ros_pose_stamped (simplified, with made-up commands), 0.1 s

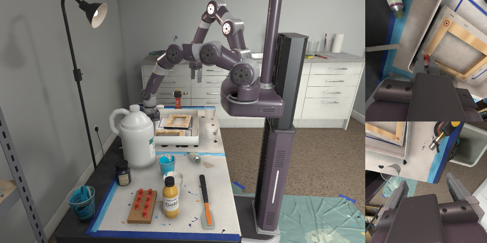R 321 -438 240, 1 -1 -100, 52 -86 1, 94. L 516 39 59, 1 0 -100, -92 -39 -1, 13. Base. Camera 151 1191 648, 15 -90 -41, -99 -15 -2
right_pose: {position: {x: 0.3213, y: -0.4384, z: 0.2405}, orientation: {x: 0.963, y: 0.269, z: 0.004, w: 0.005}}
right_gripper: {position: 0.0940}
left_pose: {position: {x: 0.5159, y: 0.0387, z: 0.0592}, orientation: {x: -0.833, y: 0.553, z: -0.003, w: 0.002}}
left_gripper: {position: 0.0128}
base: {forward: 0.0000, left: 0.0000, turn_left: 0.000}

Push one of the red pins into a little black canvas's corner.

left_pose: {position: {x: 0.5146, y: 0.0449, z: 0.0595}, orientation: {x: -0.833, y: 0.553, z: -0.003, w: 0.002}}
left_gripper: {position: 0.0000}
